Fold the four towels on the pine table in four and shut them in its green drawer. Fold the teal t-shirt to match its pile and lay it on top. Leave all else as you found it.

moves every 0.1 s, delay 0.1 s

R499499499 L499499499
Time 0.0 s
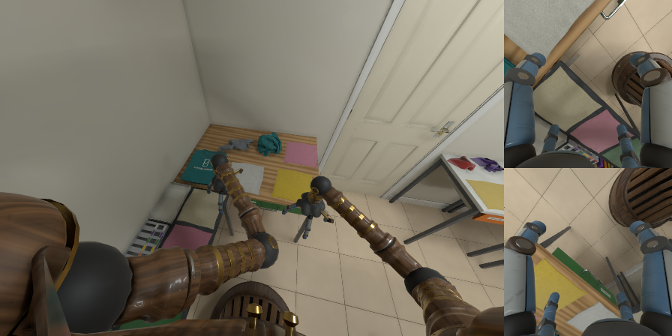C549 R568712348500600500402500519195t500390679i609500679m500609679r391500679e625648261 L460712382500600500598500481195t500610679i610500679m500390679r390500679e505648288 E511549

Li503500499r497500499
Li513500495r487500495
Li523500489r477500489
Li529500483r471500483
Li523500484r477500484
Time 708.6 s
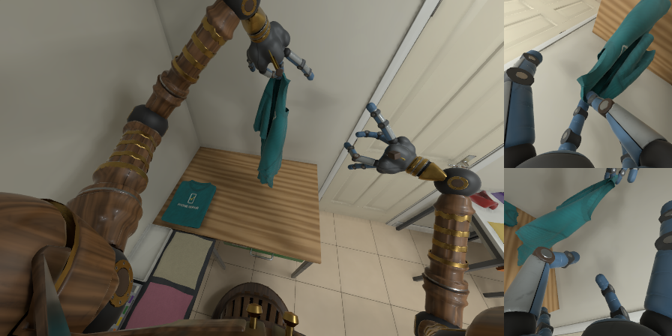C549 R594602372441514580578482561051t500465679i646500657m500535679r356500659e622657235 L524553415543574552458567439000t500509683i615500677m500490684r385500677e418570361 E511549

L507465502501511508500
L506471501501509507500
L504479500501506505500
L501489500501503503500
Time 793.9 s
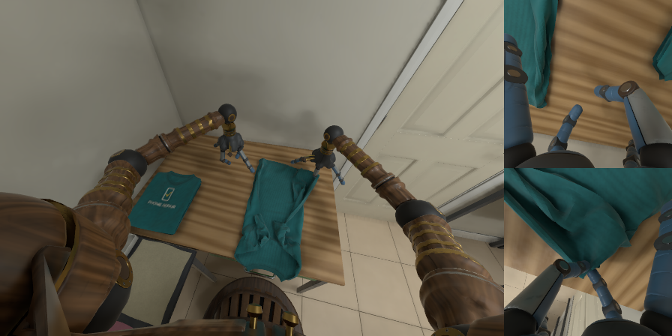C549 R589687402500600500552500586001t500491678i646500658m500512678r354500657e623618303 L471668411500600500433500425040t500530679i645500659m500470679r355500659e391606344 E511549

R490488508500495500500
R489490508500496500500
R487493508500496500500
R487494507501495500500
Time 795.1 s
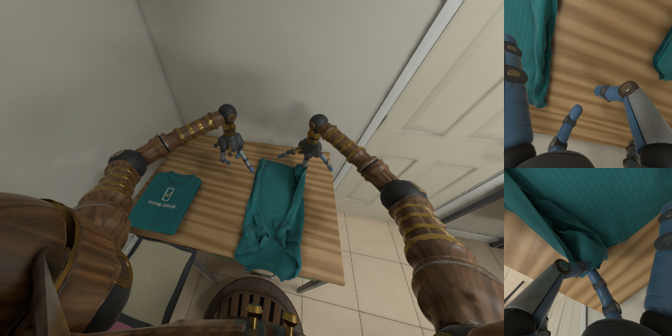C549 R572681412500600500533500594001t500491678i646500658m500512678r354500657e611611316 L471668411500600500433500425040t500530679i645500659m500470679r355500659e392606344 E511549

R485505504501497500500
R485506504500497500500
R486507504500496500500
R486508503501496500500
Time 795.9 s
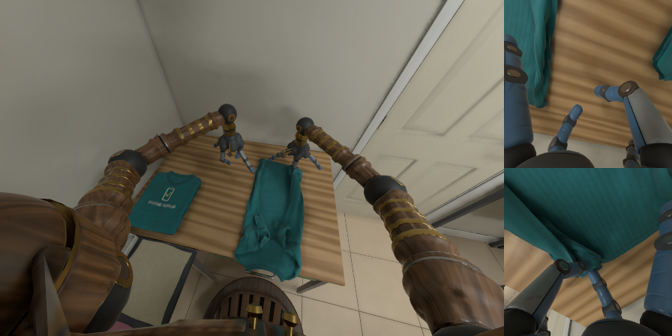C549 R559689416500600500523500597001t500491678i646500658m500512678r354500657e601613321 L472668411500600500433500425040t500530679i645500659m500470679r355500659e392606344 E511549

R491510501501497500500
R494507500
R497502499500499500500
hold
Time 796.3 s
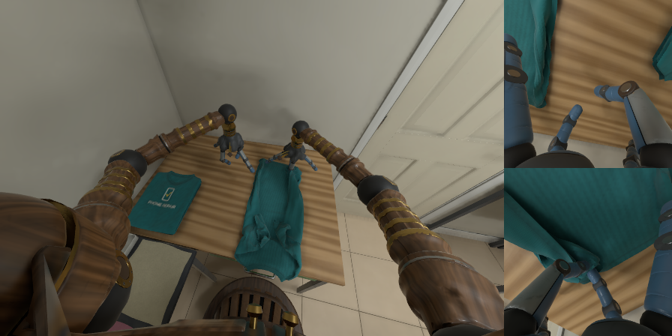C549 R556693417500600500520500598001t500491678i646500658m500512678r354500657e598614321 L472668411500600500433500425040t500530679i645500659m500470679r355500659e392606344 E511549

hold
hold
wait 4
R500498499t500490501m501506501
R500497500t500482501m501514501e496494505
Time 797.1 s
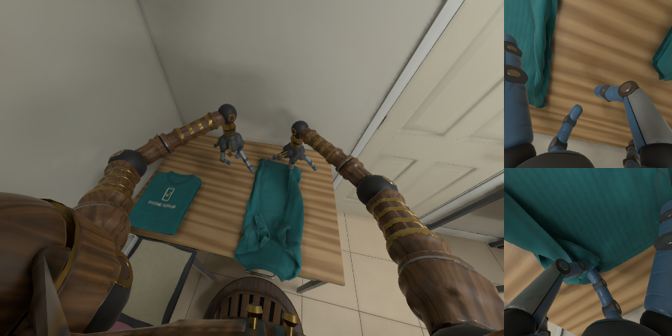C549 R556693417500600500519500598002t500490678i646500658m500512678r354500657e598614321 L472668411500600500433500425040t500530679i645500659m500470679r355500659e392606344 E511549

R500496501t500474501m501522500
R499496501t500480500m500521500
R499496500t500490500m500513500
R500496501
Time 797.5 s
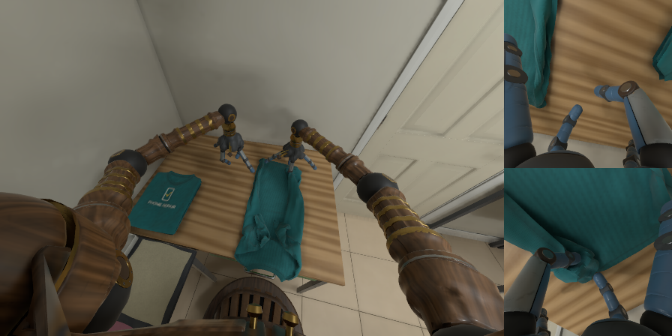C549 R555692418500600500519500598049t500465678i646500658m500533678r354500657e598612322 L472668411500600500433500425040t500530679i645500659m500470679r355500659e392606344 E511549

R500496501
R499496500
hold
hold
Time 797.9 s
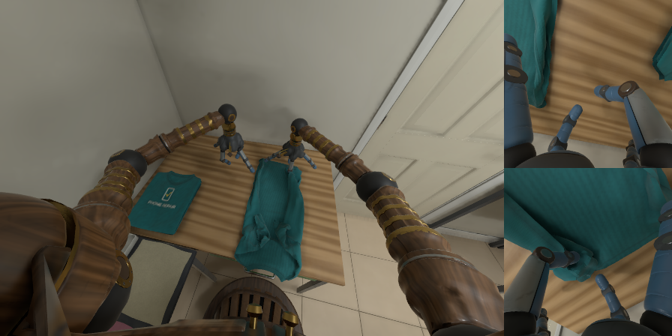C549 R555691419500600500519500598051t500465679i646500658m500535678r354500657e597611323 L472668411500600500433500425040t500530679i645500659m500470679r355500659e392606344 E511549

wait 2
R501493499500499500500 L505499502500502500500t500505500m500495500
R502487498500497500500 L511500506500504500500
R504480498500495500500 L516501509500506500500
R505478497500493500500 L519502511500508500500
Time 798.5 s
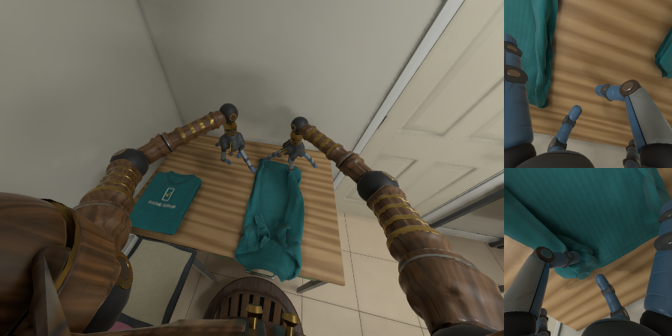C549 R555687419500600500516500599051t500465679i646500658m500535678r354500657e599610323 L475668413500600500430500428048t500534679i645500659m500467679r355500659e396605346 E511549

R505479496500491500500 L520501511500509500500
R506484495500489500500 L519501510501509500500
R507489496500486500500 L517502508501508500500
R508493496499484500500e503492502 L515502506501508500500
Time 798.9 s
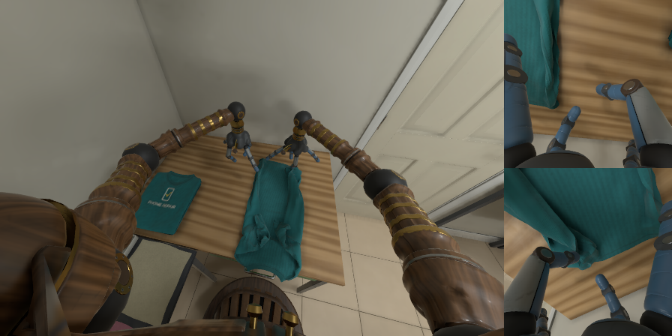C549 R558679418500600501501499600051t500465679i646500658m500535678r354500657e603607322 L483670418500600499421500438050t500535679i645500659m500465679r355500659e404603350 E511549

R508496495499484500500e504492501 L514502505501508500500
R509497495500484500500 L514502504501508500500
R509497496500484500500 L515502504500509500500
R509497496500483500500 L514502504500509500500
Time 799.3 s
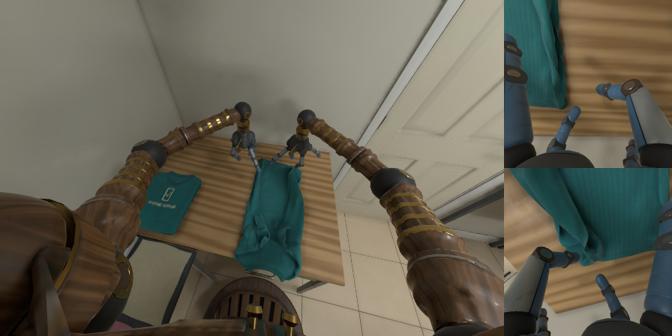C549 R561678416500600500476500597051t500465679i646500658m500535678r354500657e607605321 L489671421500600500414500449050t500535679i645500659m500465679r355500659e411602353 E511549

R509497495500483500500 L514503505501508500500
R509497495500484500500 L514503505501508500500
R508496495500484500500 L514502504500508500500e518494506
R508497495499484500500 L514502504500508499500
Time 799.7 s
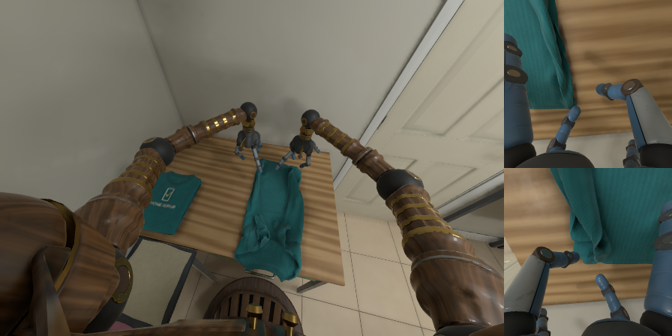C549 R565677415500600500452500588051t500465679i646500658m500535678r354500657e611605319 L495673424500600499408499461050t500535679i645500659m500465679r355500659e417600355 E511549

R509497495499484500500 L514502505501508499500
R509497496500484500500e505493500 L513503505501508500500
R509497496500484500500 L514502504501509500500
R508497495500484500500 L513502504501508500500
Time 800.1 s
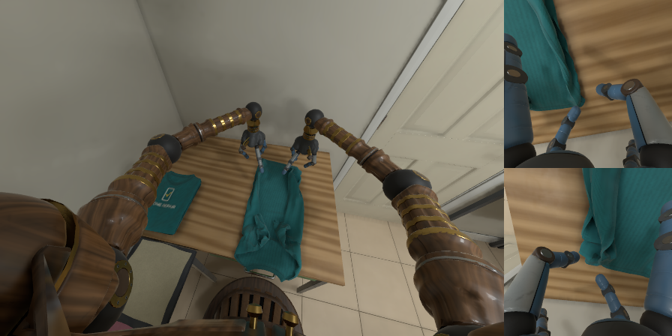C549 R569676413500600500431500573051t500465679i646500658m500535678r354500657e614602318 L501674426500600500404500473050t500535679i645500659m500465679r355500659e423599357 E511549

R507497496500487500500 L511502503500506500500
R505498497500491500500 L508501502500505500500
hold
R500499498
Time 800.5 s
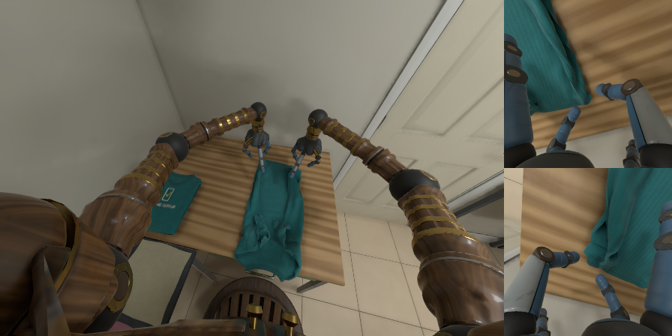C549 R571675412500600500419500559051t500465679i646500658m500535678r354500657e616602317 L506675428500600499402500482050t500535679i645500659m500465679r355500659e428598357 E511549

hold
R499499499500500500500
R500499499
R500499499500501500500t500503500m500498500 Lt500498500m500502500
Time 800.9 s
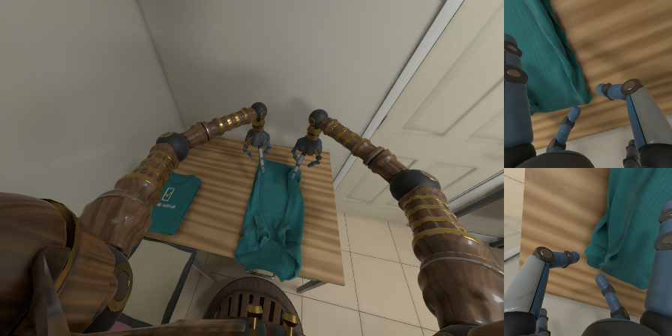C549 R571675412500600500419500559051t500465679i646500658m500535678r354500657e616602317 L506675428500600500402500482050t500535679i645500659m500465679r355500659e428598357 E511549

R500499499500504500500t500502499i499500501m500497499r501500501 L500500499500498500500t500497499i501500499m500504499r500500499
R499500499500508500500t500507497i495500504m500490496r504500504 L501500500500496500500t500498500m500502500r499500499
R499500499500512500500t500501500i501500500m500499500r499500500 L501500500500494500500t500497499m500504498r499500499
R499500499500516500500t500504499i498500502m500495498r503500502 L501500500500493500500t500500501i503500497m500499501r497500497
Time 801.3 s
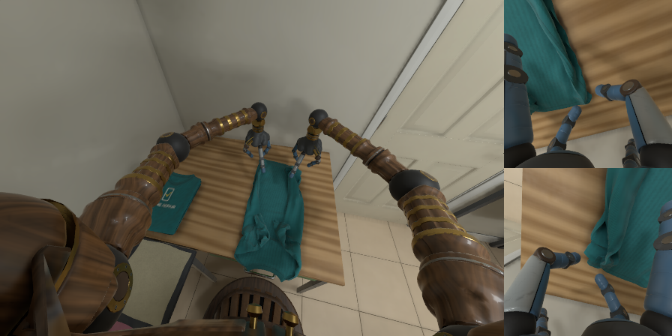C549 R571675412500600500425500566040t500469677i643500660m500529676r356500659e616603317 L506675428500600500403500478045t500532678i644500660m500468678r358500661e429599357 E511549

R499500499500518500500t500497502i503500498m500504503r498500498 L501501500500492500500i503500497r496500496
R499501499500518500500t500501500i501500500m500499500r499500499e494501503 L502501501501492500500m500498501
R499502499500517500500t500497501i501500499m500504502 L502500501501492500500r497500497
R499501500500517500500r495500496 L501500501500492500500
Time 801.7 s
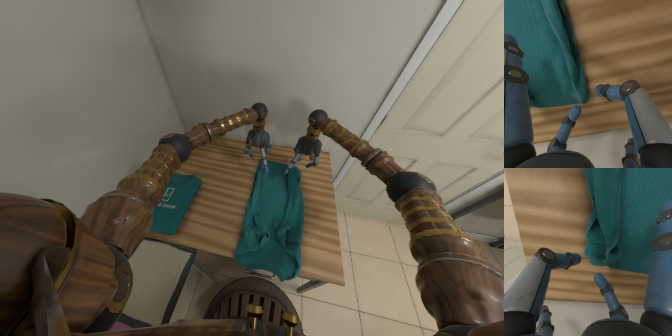C549 R571676412500600500446500584042t500469678i646500658m500530678r358500661e615604317 L507677429500600500406500466046t500532679i644500660m500467679r358500661e430599357 E511549

R498501499500517500500i501500499 L501501500500492500500
R498500499501517500500i503500497 L501501500500492500500r497500497
R499500499501518500500r499500499 L501501501500492500500
R500501499500518500500 L501500501501492500500r497500497
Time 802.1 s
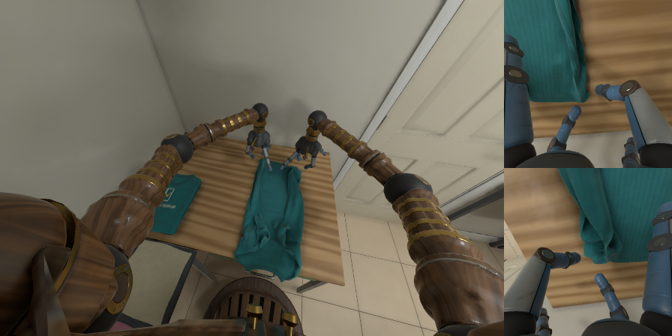C549 R571677412500600500470500595046t500467678i643500660m500533679r354500657e614607316 L507677430500600499411500454046t500532679i644500660m500467679r359500662e432600357 E511549

R499501499500517500500e493501504 L501501500501492500500r497500497e506498502
R498501500500517500500i504500496 L501501500500492500500r494500495
R499500500500517500500 L501500501500492500500
R499501499500517500500 L502500501500492500500r492500493
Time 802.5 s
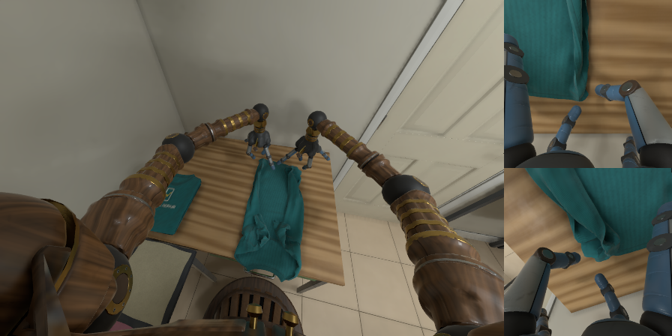C549 R570678413500600500497500600046t500467678i643500660m500533679r354500657e612608316 L508678430500600500418500443046t500532679i644500660m500467679r359500662e433600357 E511549

R499500499500518499500 L502501500500492500500r497500497
R499501499500518499500 L501501500500492500500
R499501499500517500500e495501502 L500501500501492500500
R499501499500517500500 L501501500501492500500
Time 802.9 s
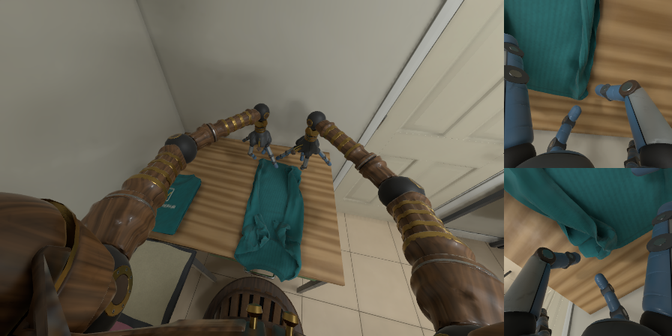C549 R570678413500600500524500597046t500467678i643500660m500533679r354500658e611610316 L509679431500600500425499433046t500532679i644500660m500467679r355500658e434600357 E511549

R499500499501517500500 L501501501500492499500
R499501499501517500500 L501501501500492499500
R499502499500518500500 L502501500500492500500
R497503500500517500500 L504503499500492500500
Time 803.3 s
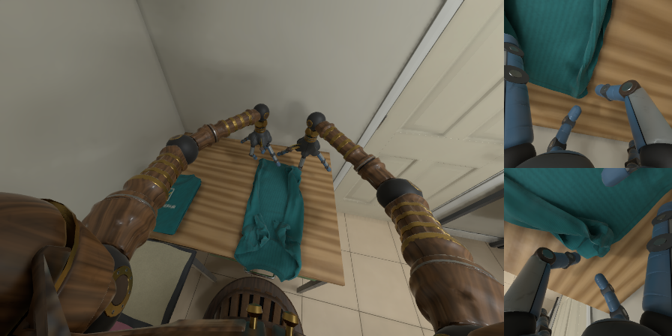C549 R570679413500600500549500587046t500467678i643500660m500533679r354500658e610612316 L509679432500600500434500425046t500532679i644500660m500467679r354500658e436601357 E511549

R493507500500510500500 L506507499500495500500
R490511501500504500500 L509511498
R488513501 L511513497
R488514501e488501506 L511514496501500500500
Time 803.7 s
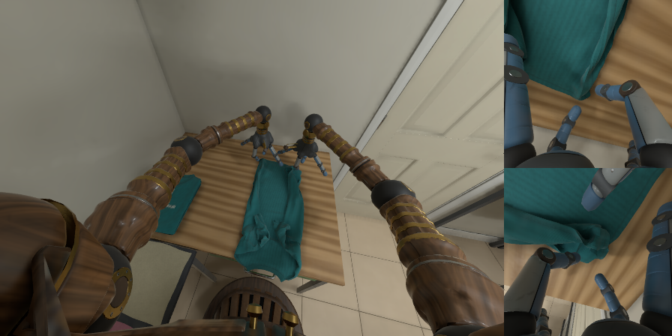C549 R567683414500600500561501579046t500467678i643500660m500533679r354500658e606615317 L513684432500600499439500421046t500532679i644500660m500467679r354500658e441603357 E511549

R491514501 L508514497
R496513500 L504514497
R498513499 L501513498
R499513498 L499512499
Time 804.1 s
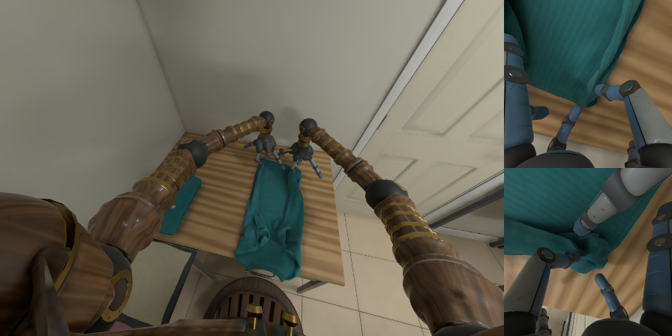C549 R564690414500600499561500579046t500467678i643500660m500533679r354500658e603616317 L516690431500600500439500421046t500532679i644500660m500467679r354500658e444606355 E511549

R499512498 L499512499e511501499
R500512499 L500511498
R500509499 L500509498
R499506499 L500506498
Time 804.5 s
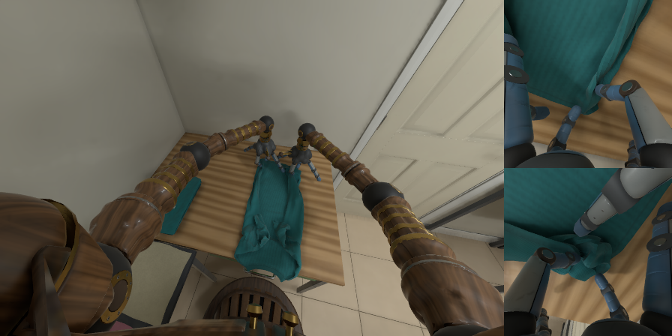C549 R564696414500600499561500580046t500467678i643500660m500533679r354500658e602618317 L516696431500600500439500421046t500532679i644500660m500467679r354500658e446607355 E511549

R499502499 L499502499
L499500499
Rt500500501
R500500499
